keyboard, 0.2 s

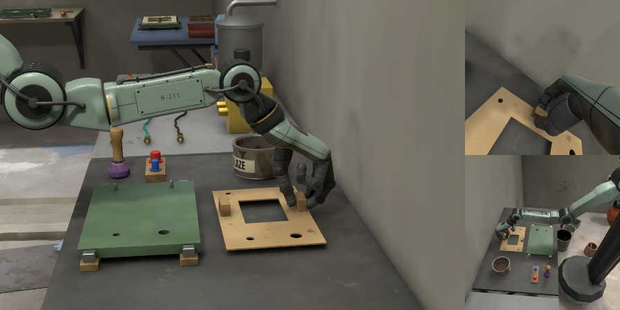R 121 481 1230, -2 100 0, 99 2 10, 12, tips 20 40 148, 31 71 150, 8 71 149, -13 49 70. Camera 517, 0 31 95, 100 2 0

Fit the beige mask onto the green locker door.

> a1 r22 k1 j2 x12 ring 0 0 -2
